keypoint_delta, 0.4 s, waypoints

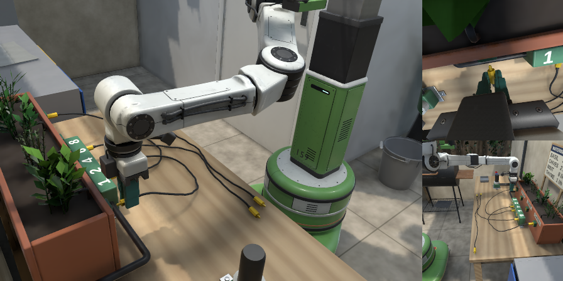R -146 505 567, 0 100 0, -60 0 80, 13. Base. Camera 613, 3 53 85, 100 -5 0

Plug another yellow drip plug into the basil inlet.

R493498494493501511508501490 B500500500
